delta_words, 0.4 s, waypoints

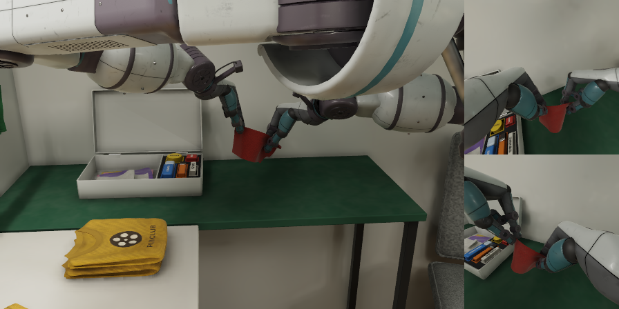R 97 399 1162, -53 84 5, -17 -16 97, 0, tips 21 49 154, 25 68 156, 9 56 78. L 16 340 1155, 38 92 14, -4 16 -99, 0, tips 21 -48 154, 25 -66 155, 9 -54 84. Base. Camera 519, 0 35 94, 100 1 0

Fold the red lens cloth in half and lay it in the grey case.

R left 12 up 11 away 1 tipaway 2 cw 1 tipright 4t501512496i502488496m500500501 L left 20 down 3 away 2 tipaway 1 open 1t500493498i501508498m500500500 B499500500
